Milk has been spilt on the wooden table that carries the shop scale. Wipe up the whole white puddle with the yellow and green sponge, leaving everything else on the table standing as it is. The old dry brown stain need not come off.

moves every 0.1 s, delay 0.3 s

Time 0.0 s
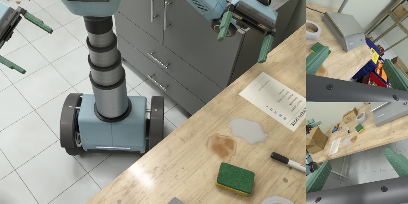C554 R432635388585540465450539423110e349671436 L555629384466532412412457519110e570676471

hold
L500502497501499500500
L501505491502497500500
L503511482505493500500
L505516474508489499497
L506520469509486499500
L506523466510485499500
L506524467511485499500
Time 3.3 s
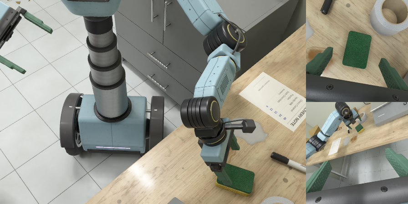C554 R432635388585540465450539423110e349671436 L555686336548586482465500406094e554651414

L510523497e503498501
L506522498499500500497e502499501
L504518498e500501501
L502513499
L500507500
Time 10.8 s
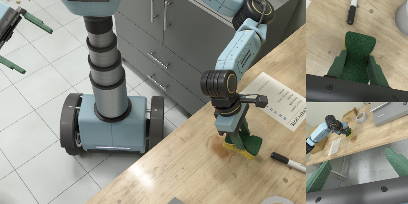C554 R432635388585540465450539423110e349671436 L566691353544586476453500412042e575647432

hold
L500500500
hold
hold
hold
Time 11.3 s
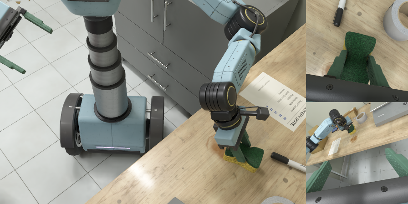C554 R432635388585540465450539423110e349671436 L566690347546586477454500411042e571647428

L498500494500498500500
L495500487500496500500
L490502478500494500500
L488506473500492500500e472497471
L489516476500494500500e475496475
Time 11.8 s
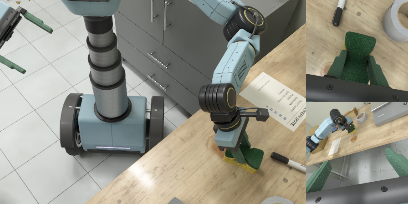C554 R432635388585540465450539423110e349671436 L565690344546586478457500410042e568648425

L493524483500497500500
L497524493
L499517498
L500508500
L500502500
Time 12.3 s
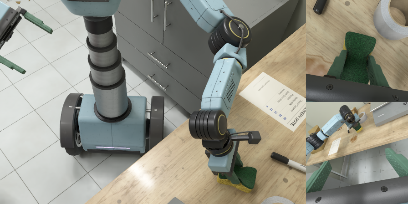C554 R432635388585540465450539423110e349671436 L560699334548586483465500406042e556648415

hold
hold
L500501500500500500540
L500501500500500500540
L500501500500500500540
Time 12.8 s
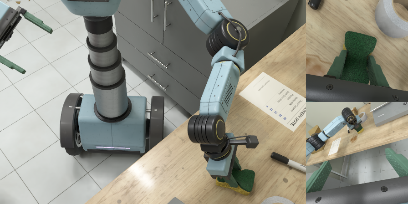C554 R432635388585540465450539423110e349671436 L560701334548586482465500406042e556649415

L500500500500500500533
hold
hold
L500499500
L499494500
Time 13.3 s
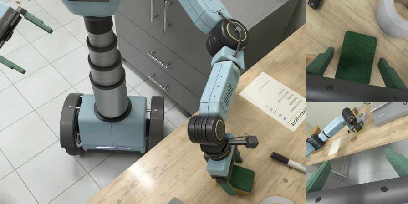C554 R432635388585540465450539423110e349671436 L560701334548586482465500406094e556649415

L496486501
L492476503
L487468505
L480464507e505482497
L474464509e504478495
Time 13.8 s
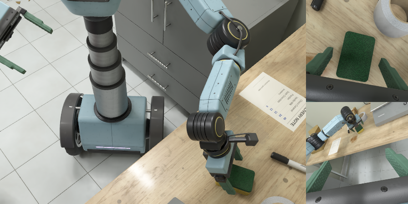C554 R432635388585540465450539423110e349671436 L558695334548586482465500406094e557648415

L473467509e503476495
L476472509e501477494
L482479507e500484496
L488487504e499489497
L494494501
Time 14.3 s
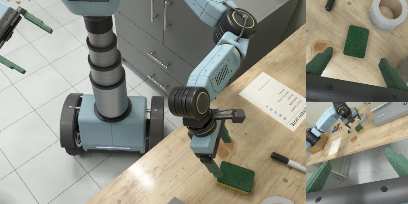C554 R432635388585540465450539423110e349671436 L547678339548586482465500406094e559639413

hold
L500500500
hold
hold
hold
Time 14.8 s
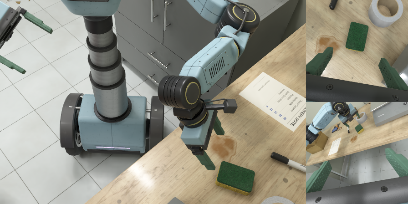C554 R432635388585540465450539423110e349671436 L543673340548586482465500406094e558633411

hold
hold
hold
hold
hold
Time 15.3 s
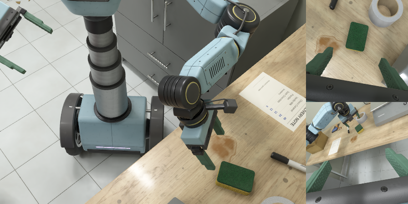C554 R432635388585540465450539423110e349671436 L543673340548586482465500406094e558633411

hold
hold
hold
hold
hold
